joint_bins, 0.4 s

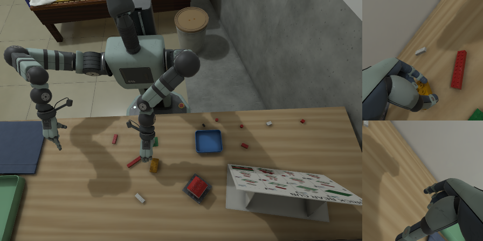R joints 162 63 53 123 76 -8 -33, 440 -299 163, 5 0 -100, 100 0 5, 61, tips 13 -11 103, 13 89 104, 5 37 62, -9 33 55. L joints 141 10 48 118 45 9 10, 498 42 50, 8 -6 -100, -100 6 -8, 15, tips 13 -21 104, 13 -60 105, 5 -36 62, -8 -34 56. Torso joints 534. Base. Camera 786 239 1037, -42 -3 -91, 2 100 -4

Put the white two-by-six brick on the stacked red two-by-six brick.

128 129 128 128 128 128 128 192 128 128 128 128 128 128 128 128 128 128 128 128 93 131 109 42 68 81 11 47 128 128 128 128 128 128 128 128 128 128 128 128 128 128 128 128
